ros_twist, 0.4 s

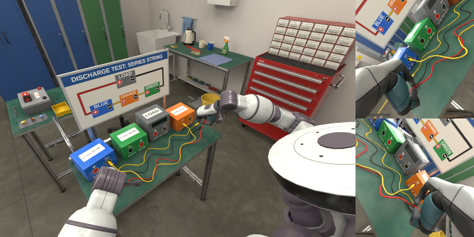R 710 -305 896, 11 -25 -96, 94 35 1, 0, tips 24 43 133, 27 70 136, 9 55 79. L 703 319 858, 9 25 -96, -95 31 -1, 0, tips 25 -44 133, 27 -71 135, 9 -55 79. Base. Camera 207 376 1571, 58 -54 -61, -67 -74 1

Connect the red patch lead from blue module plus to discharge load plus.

right_twist: {linear: {x: 0.047, y: 0.150, z: 0.007}, angular: {x: 0.05, y: 0.09, z: 0.65}}
right_gripper: {position: 0.001}
right_thumb: {thumb_x: 0.000, thumb_y: 0.003, thumb_z: -0.002}
right_index: {index_x: 0.000, index_y: -0.003, index_z: -0.002}
right_middle: {middle_x: 0.000, middle_y: 0.000, middle_z: 0.000}
left_twist: {linear: {x: 0.029, y: -0.004, z: 0.070}, angular: {x: -0.06, y: 0.06, z: -0.60}}
left_gripper: {position: 0.000}
left_thumb: {thumb_x: 0.004, thumb_y: -0.010, thumb_z: -0.005}
left_index: {index_x: 0.002, index_y: 0.008, index_z: -0.005}
left_middle: {middle_x: 0.000, middle_y: 0.000, middle_z: 0.000}
cmd_vel: {linear: {x: 0.000, y: 0.000}, angular: {z: 0.000}}
